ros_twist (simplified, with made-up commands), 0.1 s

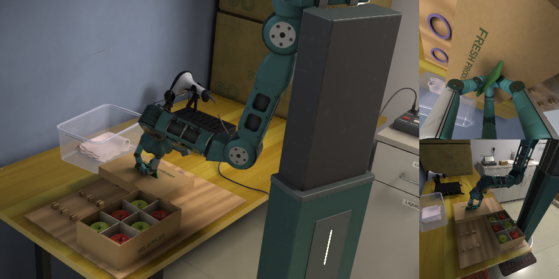R 443 166 828, 34 11 -93, -32 95 0, 0, tips 0 -13 152, 5 3 151, -5 3 151. Base. Camera -961 928 1714, 74 -52 -44, -54 -84 9

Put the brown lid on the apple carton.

twist: {linear: {x: -0.033, y: 0.026, z: 0.177}, angular: {x: 0.00, y: 0.00, z: 0.57}}
gripper: {position: 0.033}
thumb: {thumb_x: 0.000, thumb_y: 0.000, thumb_z: 0.000}
index: {index_x: 0.000, index_y: 0.000, index_z: 0.000}
middle: {middle_x: 0.000, middle_y: 0.000, middle_z: 0.000}
cmd_vel: {linear: {x: 0.000, y: 0.000}, angular: {z: 0.00}}
